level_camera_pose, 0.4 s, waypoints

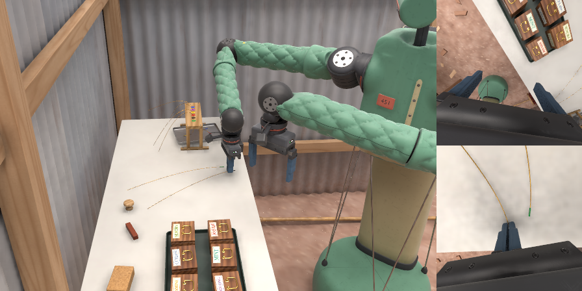R 49 922 1470, -2 100 0, -26 0 97, 2. L 145 648 1032, 0 100 0, -76 0 65, 110. Camera 1740, 0 49 87, 100 0 0
R512731618498600500474500597002 L536662508500600500424500565110

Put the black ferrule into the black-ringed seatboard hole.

R491701629455589491480500598005
